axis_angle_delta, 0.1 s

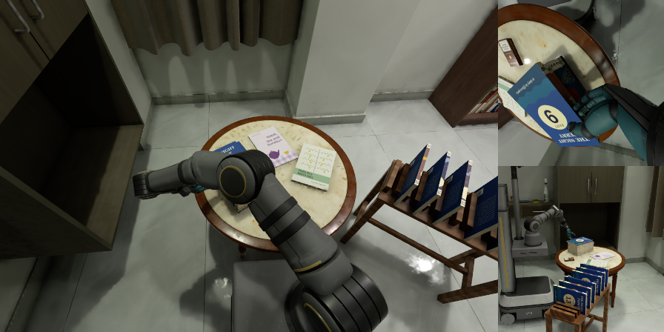R 458 257 595, 64 -77 -7, -4 5 -100, 22, tips 12 22 104, 20 56 105, 6 56 106. Base. Camera 14 156 1233, 60 -3 -80, -5 -100 0

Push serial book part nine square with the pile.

position: 0.2 -0.3 -0.1; rotation: 0.03 0.16 -0.99 0.2; gripper: 2.2; thumb: 0.0 -0.1 0.0; index: -0.1 0.0 0.1; middle: 0.0 0.0 0.0
base: 0.0 0.0 0.0
